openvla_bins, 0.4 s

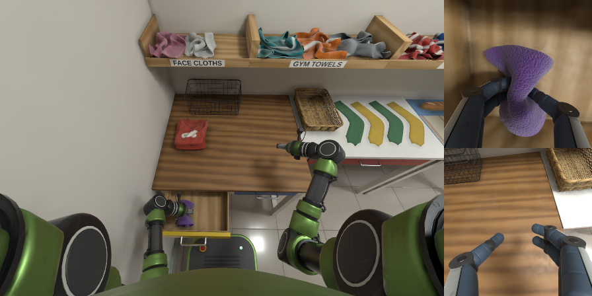R 315 -13 815, 2 -13 99, 100 2 -1, 46, tips 0 -32 145, 12 31 147, -12 31 147. L -208 346 906, 0 45 89, 100 3 -1, 17, tips 0 19 144, 12 -14 145, -12 -16 145. Base. Head 0 57. Camera 1639, 0 -54 -84

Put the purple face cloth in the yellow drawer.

128 128 128 128 128 128 92 128 128 128 128 128 128 128 128 128 128 133 137 128 128 128 4 128 128 128 128 128 128 128 128 128 128 128 128 128 128
